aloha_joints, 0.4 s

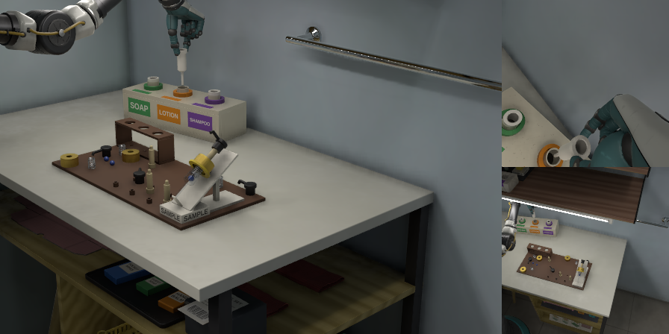R joints 74 19 45 14 -79 -10, 704 -425 1006, 0 0 -100, 100 -8 0, 14, tips 15 25 124, 15 64 125, 6 45 62, -10 42 56, -22 42 51. Torso joints 298. Base. Camera -1131 -1425 1469, 86 38 -35, 40 -91 0
[1.290, 0.337, 0.783, 0.241, -1.377, -0.171, 0.15, 0.015, 0.025, 0.124, 0.015, 0.064, 0.125, 0.006, 0.045, 0.062, -0.010, 0.042, 0.056, -0.022, 0.042, 0.051, 0.298, 0.000, 0.000, 0.000]

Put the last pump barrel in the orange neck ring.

[1.265, 0.330, 0.727, 0.235, -1.312, -0.175, 0.00, 0.016, 0.036, 0.121, 0.017, 0.054, 0.122, 0.006, 0.045, 0.062, -0.010, 0.042, 0.056, -0.021, 0.042, 0.051, 0.298, 0.000, 0.000, 0.000]
